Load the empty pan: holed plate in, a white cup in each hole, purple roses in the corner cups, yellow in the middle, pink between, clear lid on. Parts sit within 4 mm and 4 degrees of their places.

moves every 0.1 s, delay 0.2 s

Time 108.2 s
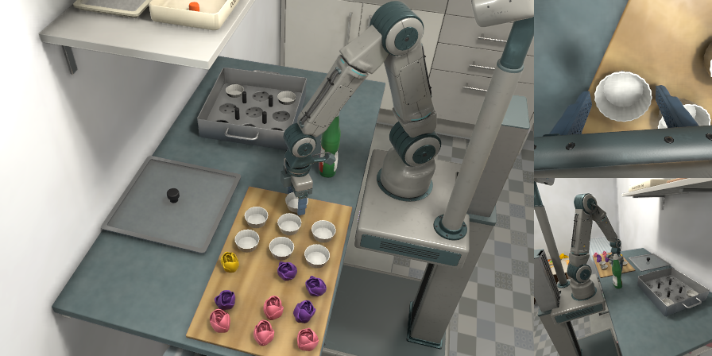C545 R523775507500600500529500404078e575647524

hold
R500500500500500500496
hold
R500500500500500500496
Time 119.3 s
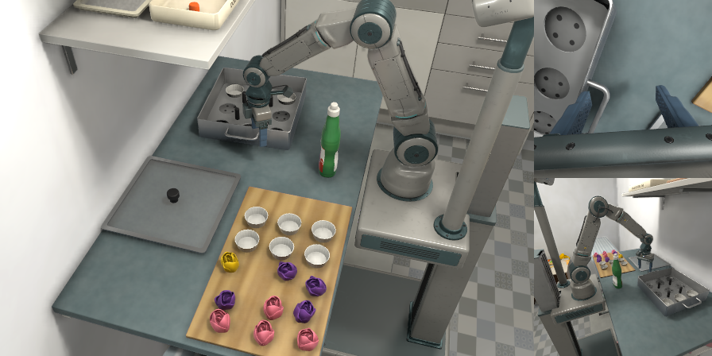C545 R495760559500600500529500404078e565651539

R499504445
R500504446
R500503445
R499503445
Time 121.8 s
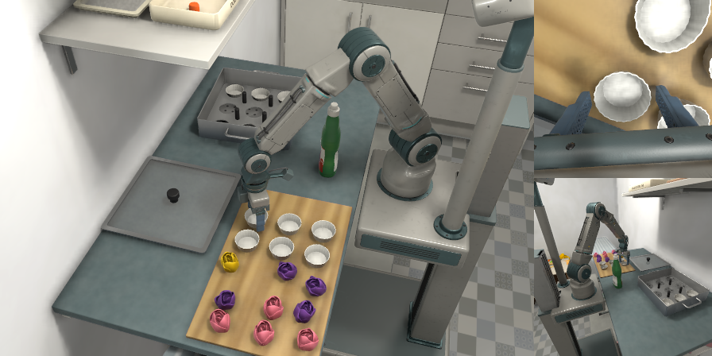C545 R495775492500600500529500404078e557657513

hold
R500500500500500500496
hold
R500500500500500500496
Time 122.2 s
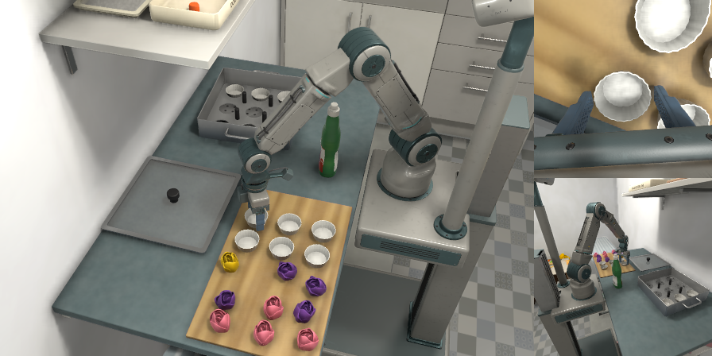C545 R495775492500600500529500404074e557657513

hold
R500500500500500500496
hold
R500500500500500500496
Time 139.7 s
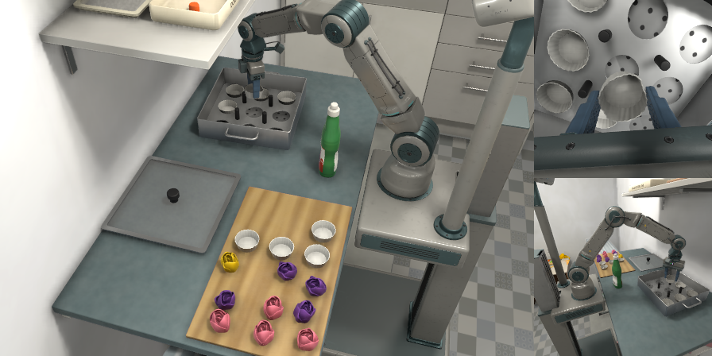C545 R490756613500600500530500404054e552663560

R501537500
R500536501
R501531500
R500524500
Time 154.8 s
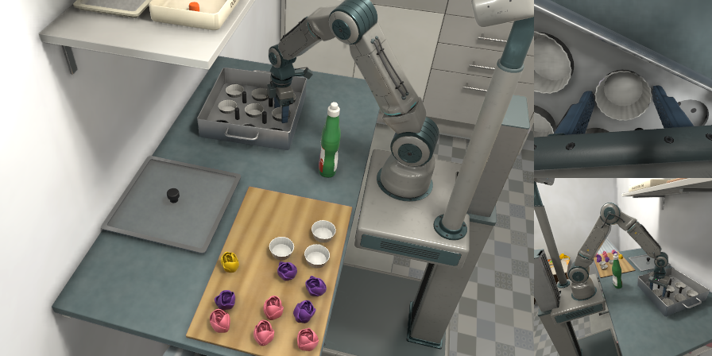C545 R513775609500600500529500404071e556659558

R492464473
R487477461
R484490453500500500507
R484498449
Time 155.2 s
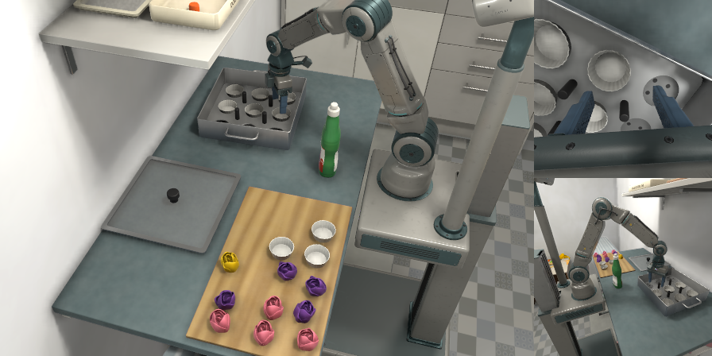C545 R510760601500600500529500404071e563653551

R486499448
R489500447
R491500447
R494500446
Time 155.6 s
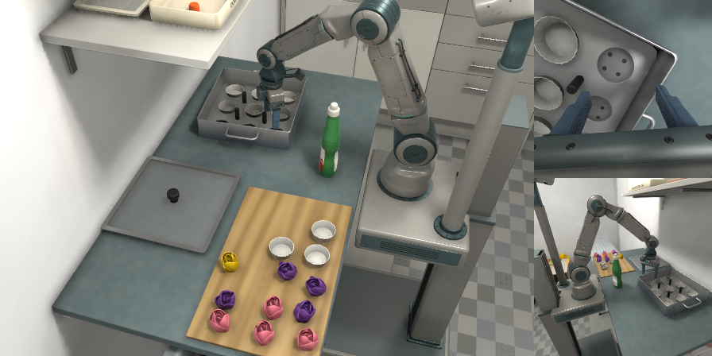C545 R504759579500600500529500404078e566650542

R497500446
R501501447
R503501447
R507502447
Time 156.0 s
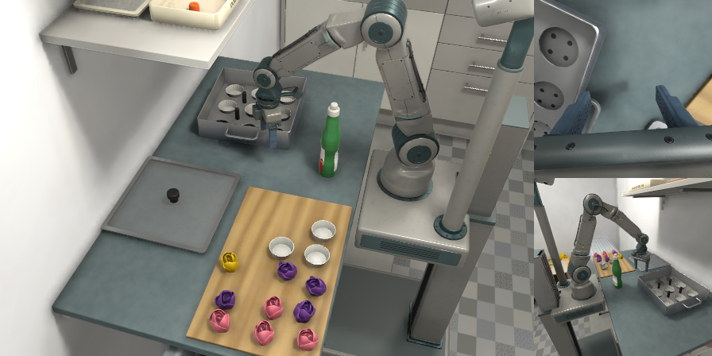C545 R503759556500600501529501404078e570648535

R510503447
R513503448
R516504449
R520504451
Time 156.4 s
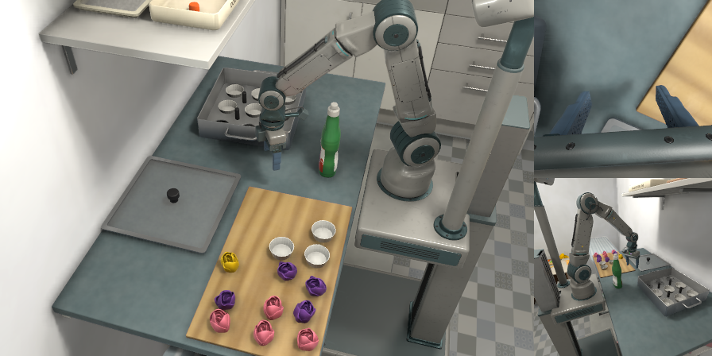C545 R506760533500600501529501404078e575647529

R522504452
R525503452499500500500
R528504454
R530504456
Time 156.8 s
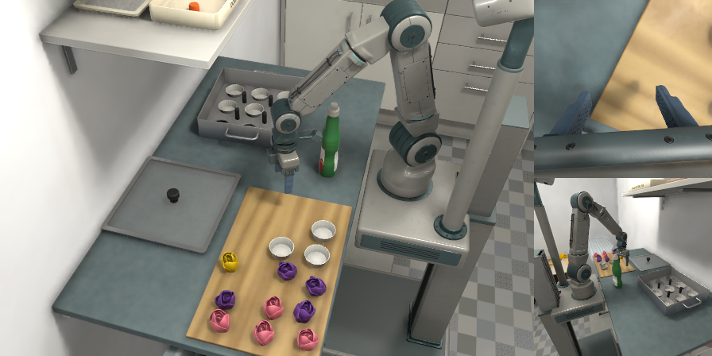C545 R515762512500600501529501404078e580645525

R531503457
R534503458
R535503460
R532503465
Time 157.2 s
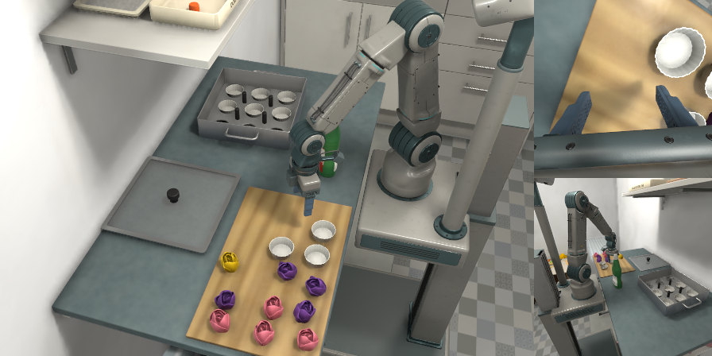C545 R528763494500600501529501404078e586644523

R526503472
R515502484
hold
hold
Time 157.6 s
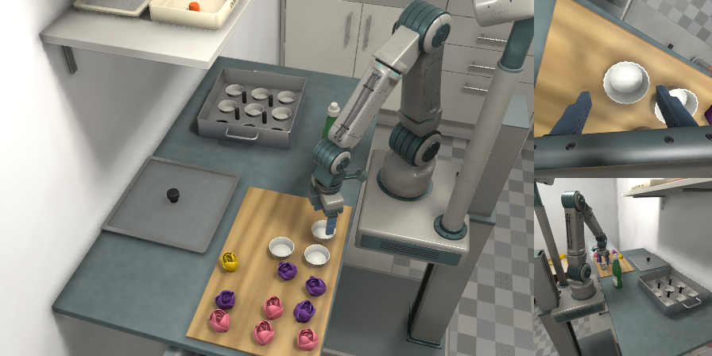C545 R541765480500600501529501404078e589644520

hold
hold
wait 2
R499500500
hold
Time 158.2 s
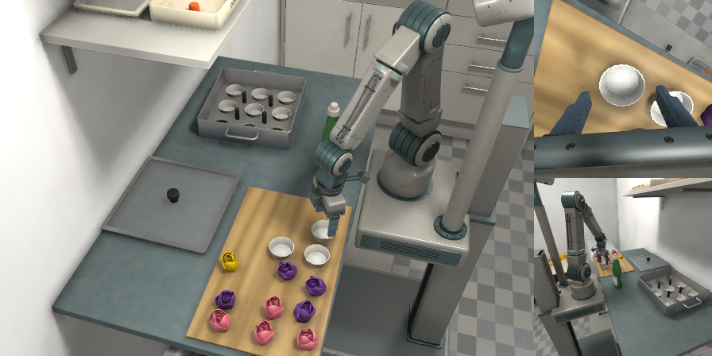C545 R541765480500600500529500404078e589644520

hold
hold
R499510501
R498520501e488504487
R498522500
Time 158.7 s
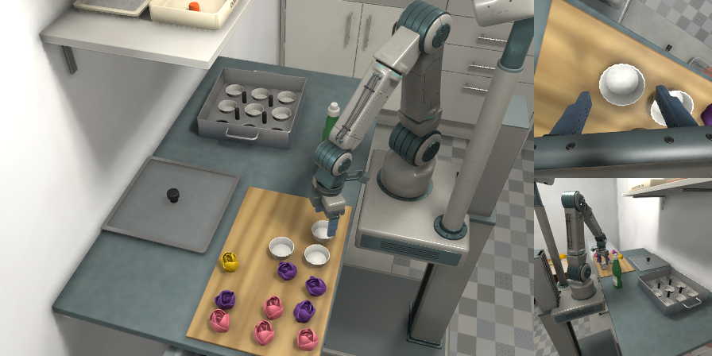C545 R541765480500600500529500404078e589644520

R500518500
R500512501
R500507500
hold
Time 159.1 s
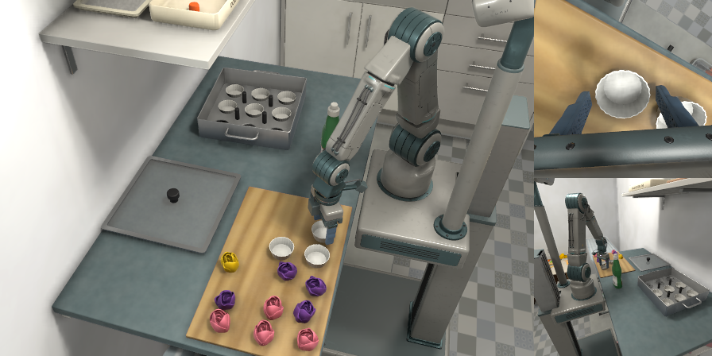C545 R540774480500600500529500404078e584646515

hold
R500500501499500500496
hold
R500500500500500500496
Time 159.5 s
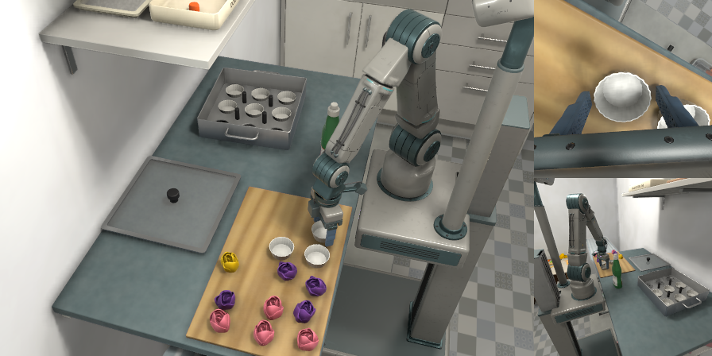C545 R540775480500600500529500404078e583646514

R500499500500500500496
R500500500500500500496
R500500500500500500496
R500500500500500500496
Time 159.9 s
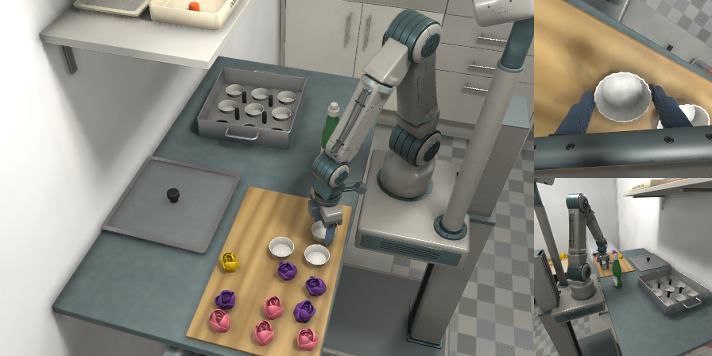C545 R540775480500600500529500404067e583646514

R500500500500500500496
R500500501500500500496
R500500500500500500496
R500500500500500500496
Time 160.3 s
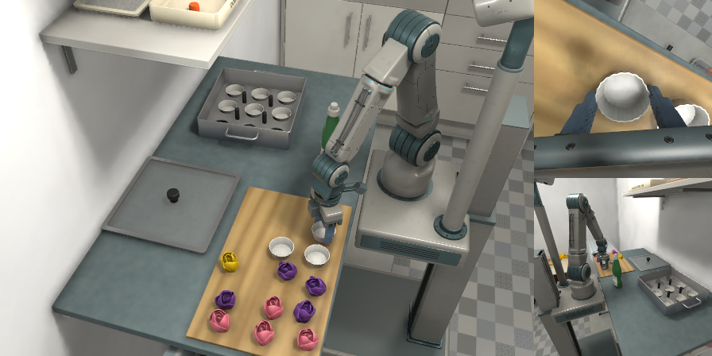C545 R540775480500600500529500404059e583646514

R500500500500500500496
hold
hold
hold
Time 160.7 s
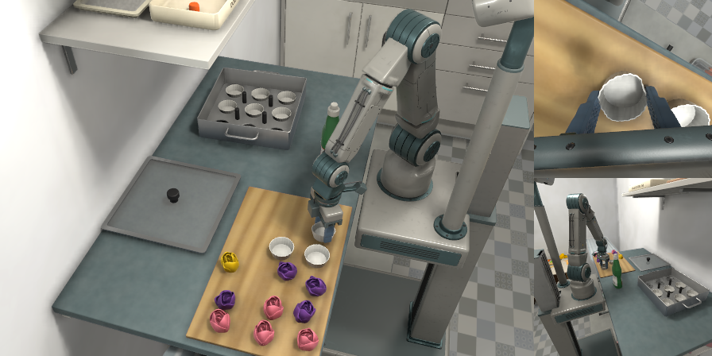C545 R540775480500600500529500404054e583646514

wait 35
R500497500
R499486501
R498473503
R491464511
R482462520
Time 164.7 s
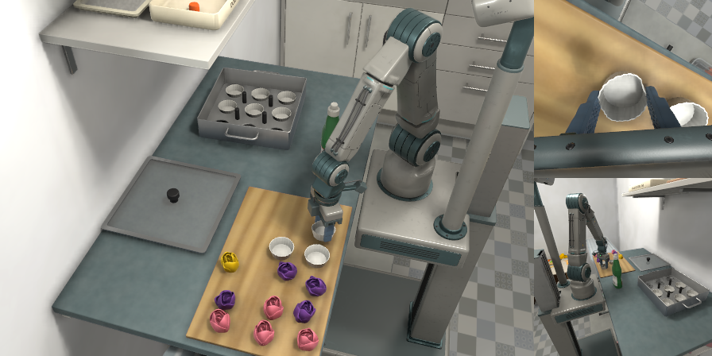C545 R540773480500600500529500404054e584645515

R473471529
R467482536
R464492539
R463497539
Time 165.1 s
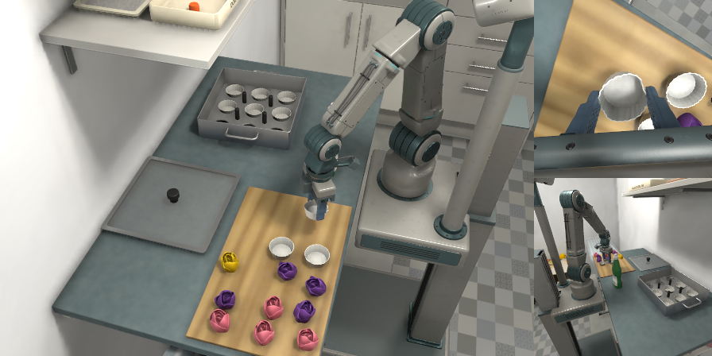C545 R533758488500600499529499404054e591643524

R463500539501500500500
R464500540
R465500541
R466500542
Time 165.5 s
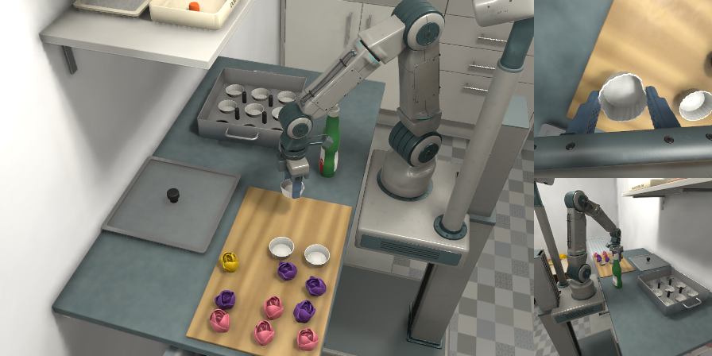C545 R517756504500600499530499404054e585644524

R467500543
R468499543
R469499544
R470500544
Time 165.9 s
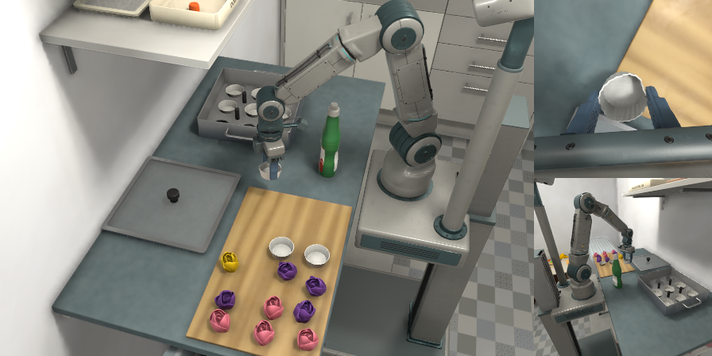C545 R502756522501600500530499404054e575647525

R471500545e474511506
R472500546
R473500546
R474500547
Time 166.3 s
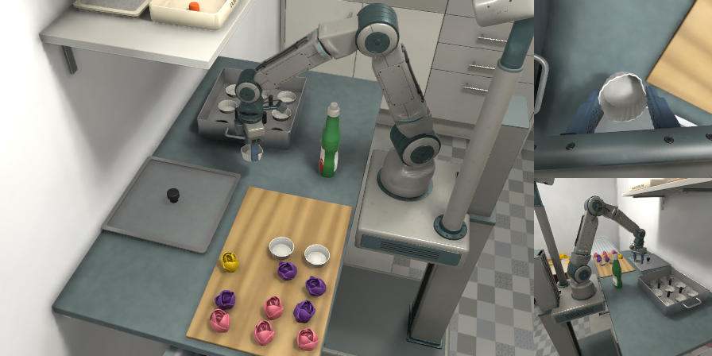C545 R489756540501600499529499404054e564651529

R475500547
R476499547
R477499548
R478500549
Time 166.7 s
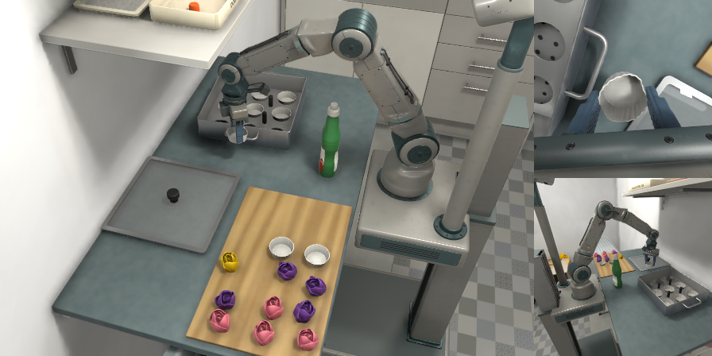C545 R478756560500600499529499404054e552657535

R479500549501500500500
R480500548
R482500543
R485500536
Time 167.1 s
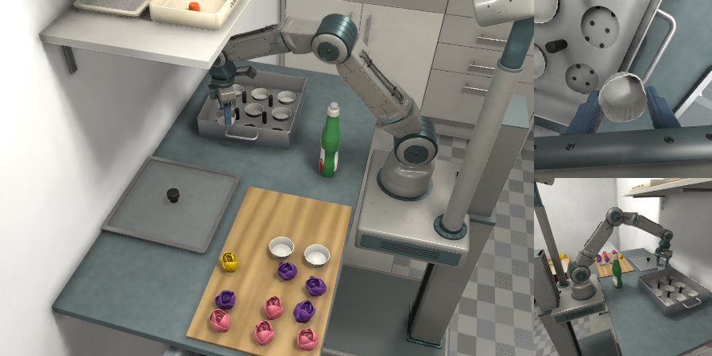C545 R468756581501600499529499404054e542666545

R492500521
R498500507
R500499500
hold
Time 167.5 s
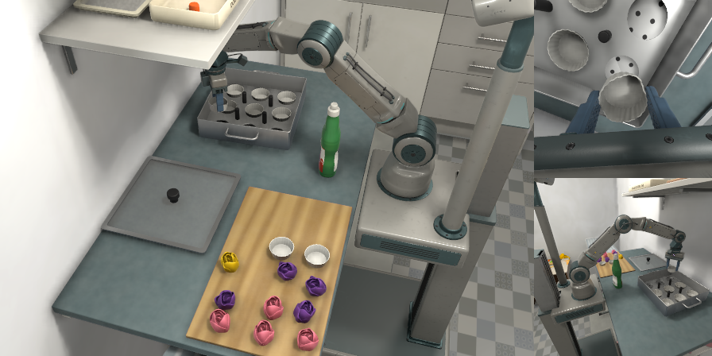C545 R462756596501600500529499404054e536675554

R500503500
R500514500
R501527499
R501536499
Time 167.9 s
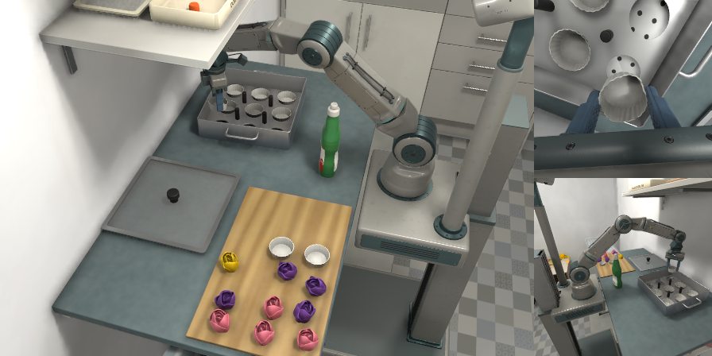C545 R462756596500600500529500404054e536675554

R500536500
R500531500
R500524500
R500514500
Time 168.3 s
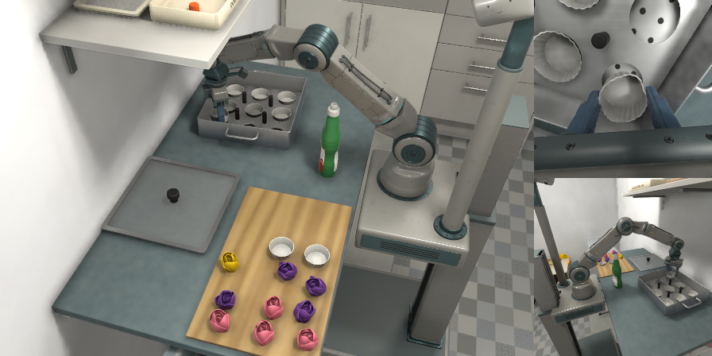C545 R462769596500600500529500404054e533678555

R500506500500500500517
hold
hold
hold
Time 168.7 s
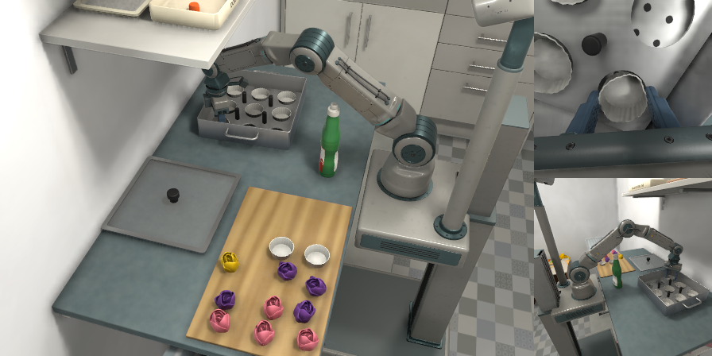C545 R462777596500600500529500404056e531681555

R500497500
R500483500
R500466500
R501452499e511484493
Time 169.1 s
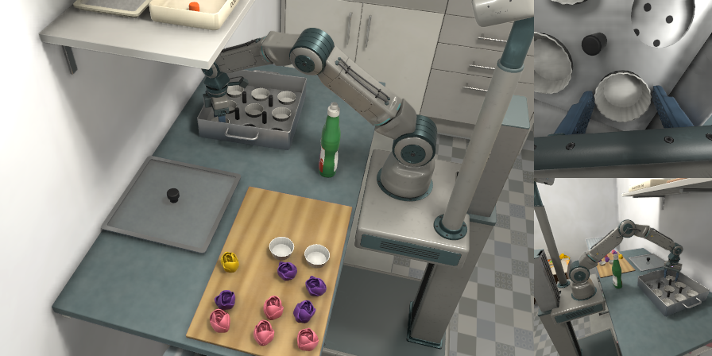C545 R462776596500600500529500404071e531681555

R503449494500498500500e513482490
R508463477500496500500
R516480461500494500507
R519492450500492500500
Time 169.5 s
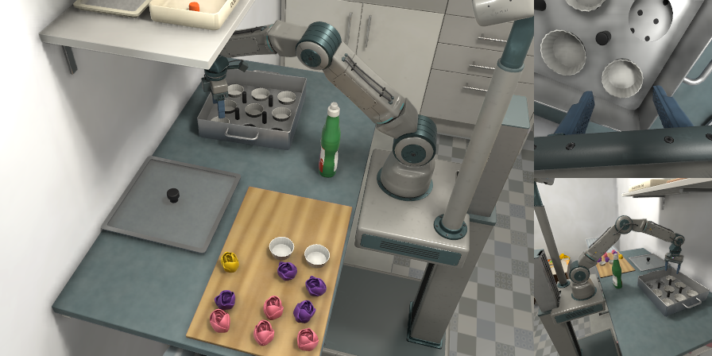C545 R462758595500600500531500405071e536674553

R520497447500492500500
R520500447500493500500
R520501447500493500500
R520501446499492499500
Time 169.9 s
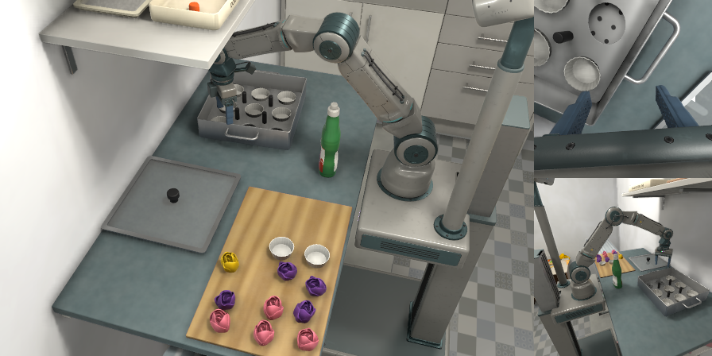C545 R470753576500600500540500408078e546663542

R520500447499492499500
R520500448500492500500
R520500447500493500500
R520500447500493500500
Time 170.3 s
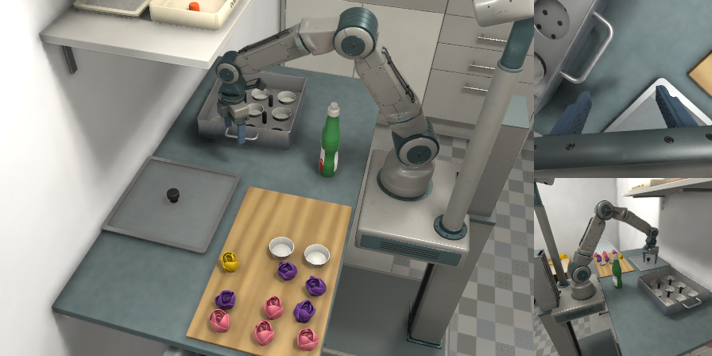C545 R479753553500600500550500413078e556655534

R520500447499492499500
R520500447499492499500
R520500447500492500500
R520500447500493500500
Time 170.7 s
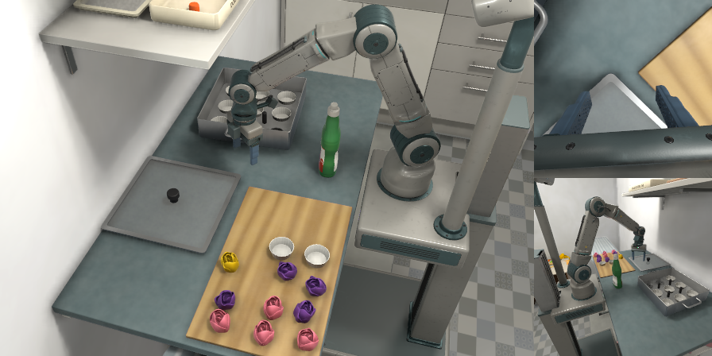C545 R487753530500600500560500420078e565651528

R520499447500493500500
R519500447500492500500
R519501447499492500500
R520505447499492500500
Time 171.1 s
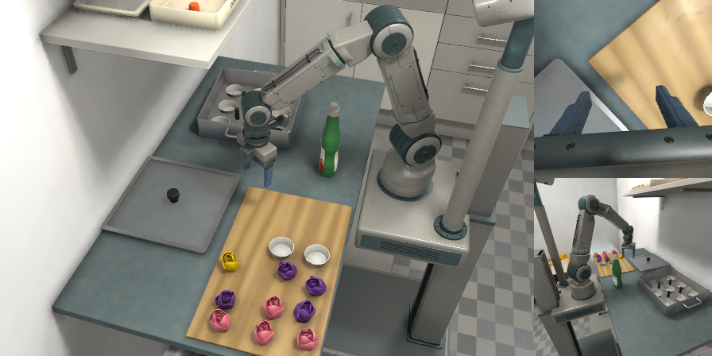C545 R496753508500600500568500427078e571649523

R520510448500493500500e501503481
R519517450500493499500
R518521451500493500500
R516521458499494500500
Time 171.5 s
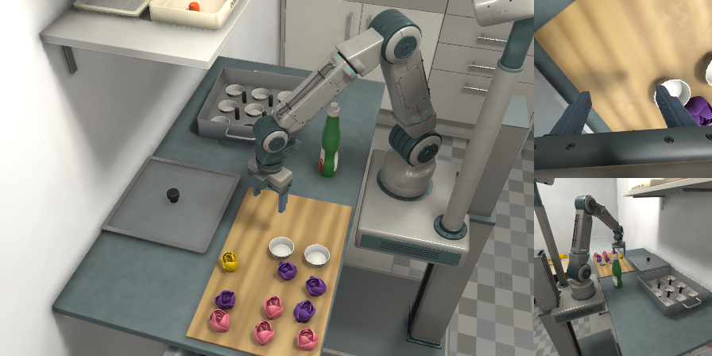C545 R505755485500600500576501435078e573649516

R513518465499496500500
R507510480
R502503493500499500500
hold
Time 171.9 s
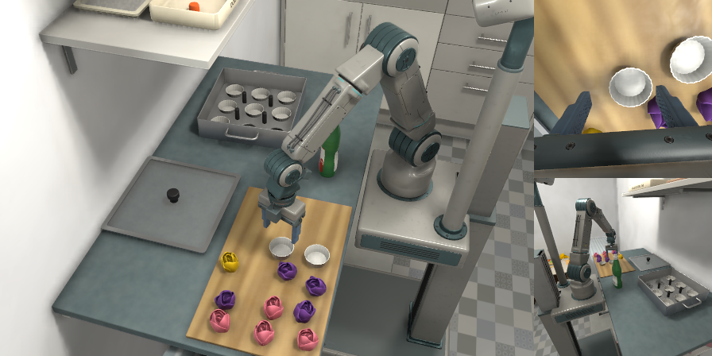C545 R512764467500600500581500442078e570652508

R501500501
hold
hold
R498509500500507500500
